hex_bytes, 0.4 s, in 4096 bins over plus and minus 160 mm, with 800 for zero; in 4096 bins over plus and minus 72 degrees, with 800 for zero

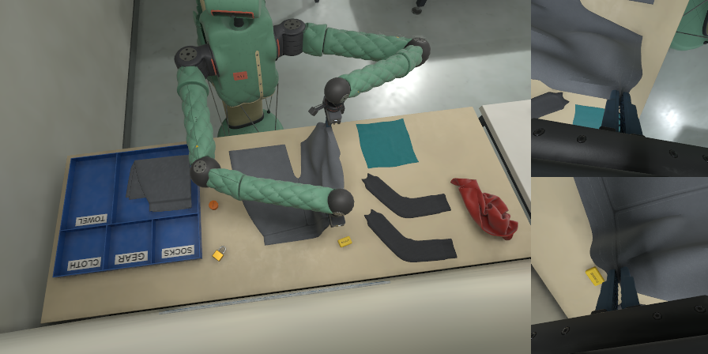R 234 1089 268, 5 100 1, -13 0 99, 6. L 239 1001 645, 4 100 1, -13 0 99, 4. Base. Camera 1237, -2 93 37, 100 2 0

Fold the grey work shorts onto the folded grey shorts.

99780A70880278E800EFEA9E80866B80478980AFFF800800800
